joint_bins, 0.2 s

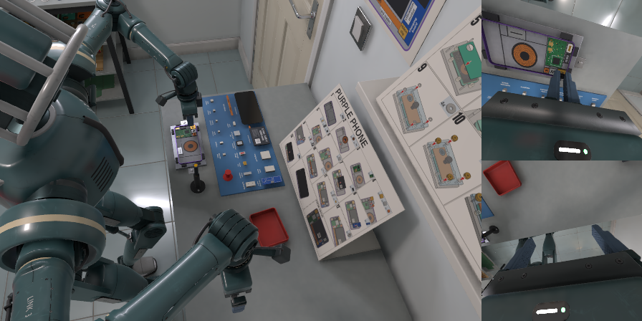R joints -13 124 21 119 -58 78 -144, 358 -320 281, 0 0 -100, 0 -100 0, 110. L joints 75 72 -95 123 -105 77 53, 350 295 52, 0 0 -100, 1 100 0, 8. Torso joints 392. Base. Camera 302 -531 1004, 16 55 -82, 97 -22 4

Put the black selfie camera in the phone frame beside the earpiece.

128 128 128 128 128 128 128 255 123 131 125 131 122 123 129 19 128 128 128 128
